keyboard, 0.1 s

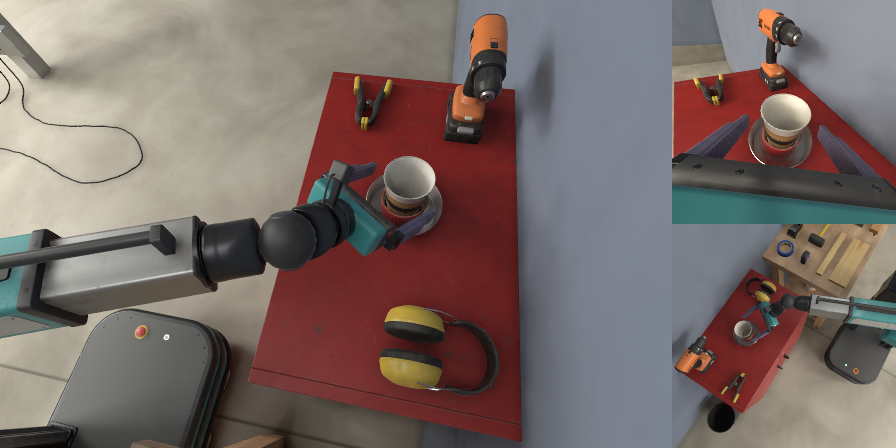R 81 566 337, 61 55 57, 68 0 -73, 128. Camera 671, -5 90 44, 100 5 0

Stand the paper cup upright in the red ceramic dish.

> a12 r12 s12
